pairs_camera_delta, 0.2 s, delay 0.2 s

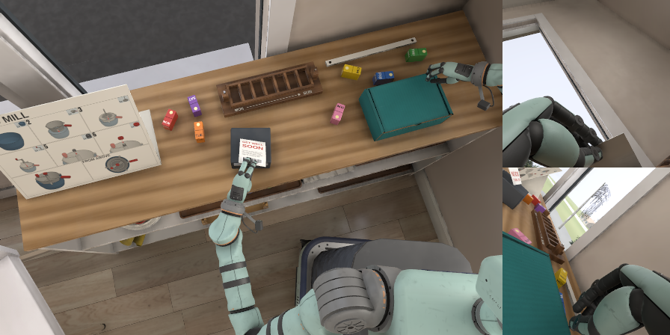R 531 -260 1137, -30 7 95, -83 -51 -23, 3, tips 12 32 105, 18 47 105, 4 47 105. L 2 -10 1057, 33 -71 63, 0 66 75, 0, tips 13 -33 104, 19 -41 105, 4 -44 105. Base. Camera 1172, 0 -24 -97

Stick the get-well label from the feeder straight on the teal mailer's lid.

R: position x=+0 y=+0 z=+0 grip=-1 thumb thumb_x=+0 thumb_y=+1 thumb_z=+0 index index_x=+0 index_y=+0 index_z=+0 middle middle_x=+0 middle_y=+0 middle_z=+0 | L: position x=+63 y=-26 z=-15 rotation rx=-9.0 ry=+2.1 rz=-3.4 grip=+1 thumb thumb_x=+1 thumb_y=-11 thumb_z=-4 index index_x=-2 index_y=+7 index_z=-3 middle middle_x=+0 middle_y=+4 middle_z=-2 | base forward=+0 left=+0 turn_left=+0.0
